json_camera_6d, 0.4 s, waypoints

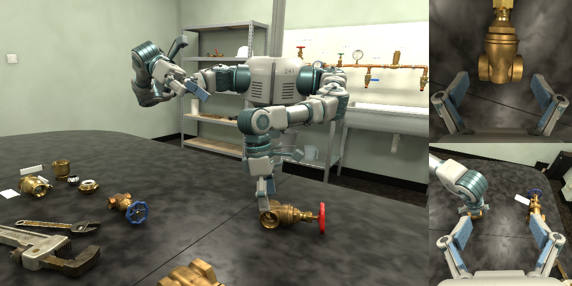R -46 -119 712, 68 59 -44, -54 0 -84, 90. L 143 156 750, 20 96 19, -32 25 -91, 96. Base. Camera 396, 3 -97 -25
{"right": {"position": [-0.046, -0.119, 0.712], "rotation": [0.498, -0.807, -0.316, -0.541, -0.005, -0.841], "gripper": 0.090}, "left": {"position": [0.143, 0.156, 0.750], "rotation": [0.924, -0.123, -0.362, -0.325, 0.247, -0.913], "gripper": 0.096}, "base": [0.000, 0.000, 0.000]}

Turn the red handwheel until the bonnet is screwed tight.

{"right": {"position": [-0.046, -0.120, 0.713], "rotation": [0.498, -0.807, -0.316, -0.542, -0.005, -0.841], "gripper": 0.090}, "left": {"position": [0.132, 0.089, 0.737], "rotation": [0.924, -0.124, -0.363, -0.325, 0.249, -0.912], "gripper": 0.096}, "base": [0.000, 0.000, 0.000]}
